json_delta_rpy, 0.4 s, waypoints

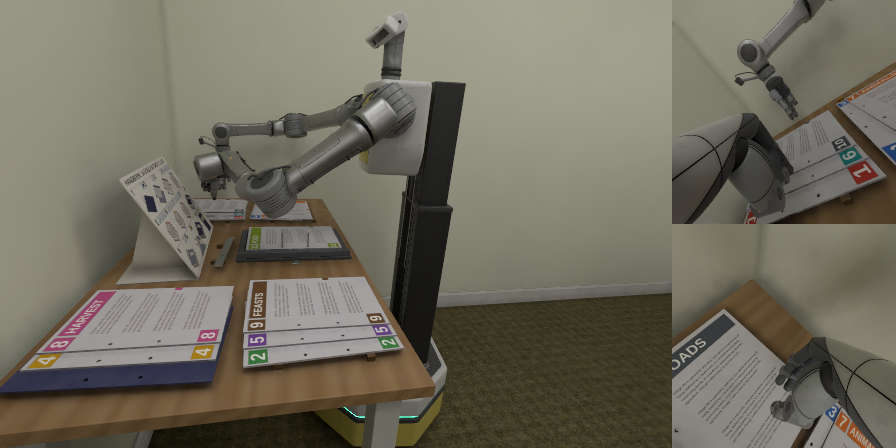R 709 -336 853, -16 55 -82, 18 -80 -57, 22, tips 15 31 134, 25 70 135, 7 70 135, -11 43 72. L 674 -102 855, 12 -36 -92, -31 87 -38, 0, tips 22 -47 87, 19 -50 134, 6 -47 80, -11 -43 72. Base. Camera 281 1159 1180, -6 -95 -31, -100 5 6

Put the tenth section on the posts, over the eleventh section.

{"right": {"position": {"x": 28.7, "y": -45.7, "z": -30.4}, "rotation": {"roll": -0.5, "pitch": -0.5, "yaw": -5.4}, "thumb": {"thumb_x": -0.4, "thumb_y": 0.2, "thumb_z": -0.1}, "index": {"index_x": 0.0, "index_y": -0.1, "index_z": 0.0}, "ring": {"ring_x": 0.0, "ring_y": 0.0, "ring_z": 0.1}}, "left": {"position": {"x": 22.4, "y": -81.8, "z": -33.7}, "rotation": {"roll": -0.3, "pitch": -0.5, "yaw": -1.8}, "thumb": {"thumb_x": -0.4, "thumb_y": -0.2, "thumb_z": -0.5}, "index": {"index_x": -0.5, "index_y": -1.5, "index_z": 0.9}, "middle": {"middle_x": 0.0, "middle_y": 0.6, "middle_z": 0.7}, "ring": {"ring_x": 0.0, "ring_y": 0.0, "ring_z": -0.1}}, "base": {"forward": 0.1, "left": -0.1, "turn_left": 0.0}}
